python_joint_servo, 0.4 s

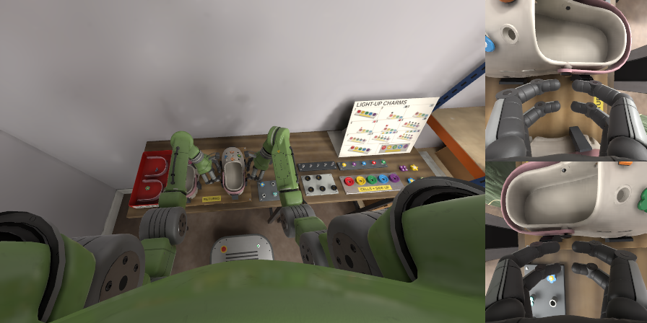R joints -3 0 22 85 144 152 133, 438 -75 52, -18 41 -89, 98 -2 -20, 15, tips 19 -16 130, 18 16 130, -18 16 130, -18 -16 130. L joints -1 -20 76 35 69 -127 50, 440 91 52, -20 -40 -89, -98 1 21, 15, tips 18 15 131, 18 -16 131, -18 -16 131, -18 15 131. Torso joints 756. Base. Head -5 60. Camera 100 -6 775, 50 -4 -87, -9 -100 0
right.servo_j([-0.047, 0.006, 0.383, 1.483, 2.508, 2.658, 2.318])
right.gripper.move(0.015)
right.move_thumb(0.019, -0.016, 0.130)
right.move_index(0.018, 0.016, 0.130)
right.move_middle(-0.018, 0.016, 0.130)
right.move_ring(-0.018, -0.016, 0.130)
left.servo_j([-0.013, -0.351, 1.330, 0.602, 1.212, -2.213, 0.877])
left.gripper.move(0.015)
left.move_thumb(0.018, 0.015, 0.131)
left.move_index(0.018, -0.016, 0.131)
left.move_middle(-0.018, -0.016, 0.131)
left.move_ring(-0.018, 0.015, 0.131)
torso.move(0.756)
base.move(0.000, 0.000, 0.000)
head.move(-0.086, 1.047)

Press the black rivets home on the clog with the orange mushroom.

right.servo_j([-0.042, 0.003, 0.382, 1.483, 2.507, 2.657, 2.312])
right.gripper.move(0.003)
right.move_thumb(0.019, -0.011, 0.130)
right.move_index(0.018, 0.009, 0.130)
right.move_middle(-0.018, 0.009, 0.130)
right.move_ring(-0.018, -0.010, 0.130)
left.servo_j([-0.011, -0.351, 1.327, 0.603, 1.209, -2.212, 0.873])
left.gripper.move(0.003)
left.move_thumb(0.018, 0.010, 0.131)
left.move_index(0.018, -0.008, 0.131)
left.move_middle(-0.018, -0.008, 0.131)
left.move_ring(-0.018, 0.007, 0.131)
head.move(-0.083, 1.046)
